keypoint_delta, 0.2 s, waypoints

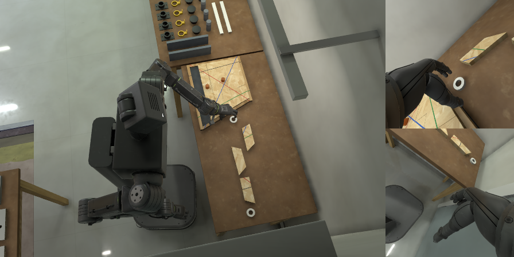R -128 1552 199, -32 95 -1, 95 32 1, 81, tips 13 -10 103, 18 89 104, 3 90 105, -11 90 102, -24 88 86. L 153 1582 706, 16 99 3, -97 16 -18, 63, tips 13 -1 104, 20 -77 105, 5 -77 105, -8 -33 55, -18 -33 50. Base. Camera 1645, -2 93 38, 100 3 0

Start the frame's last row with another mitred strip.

R500500500i500500500m500500500r500500500 L601501422480496496482510495t500500500i500500500m500500500r500500499l500500500 B500500500
